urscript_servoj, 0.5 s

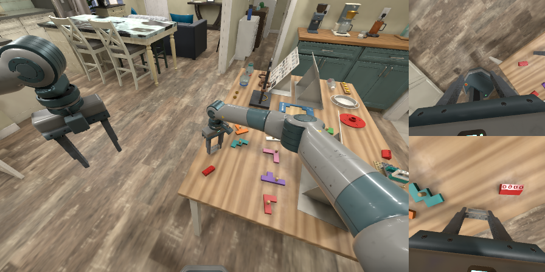R joints 74 11 -93 61 -101 77 18, 714 -52 40, 0 0 -100, -55 84 0, 63. L joints 104 62 -87 133 -75 97 -68, 430 298 348, 0 0 -100, 64 -77 0, 78. Torso joints 768. Base. Head 0 45. Camera 138 2 715, 71 0 -71, 0 -100 0
servoj([1.2884, 0.1899, -1.6196, 1.0573, -1.7711, 1.3454, 0.3166]) # right
rq_move(130) # right
servoj([1.8168, 1.0853, -1.5146, 2.3245, -1.3025, 1.6912, -1.1872]) # left
rq_move(99) # left
set_torso([0.768])
set_base([0.000, 0.000, 0.0000])
set_head([0.0010, 0.7814])

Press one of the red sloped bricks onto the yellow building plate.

servoj([1.4352, 0.3382, -1.5733, 1.3709, -1.6895, 1.4987, 0.3259]) # right
rq_move(150) # right
servoj([1.8148, 1.0806, -1.5157, 2.3260, -1.3051, 1.6887, -1.1815]) # left
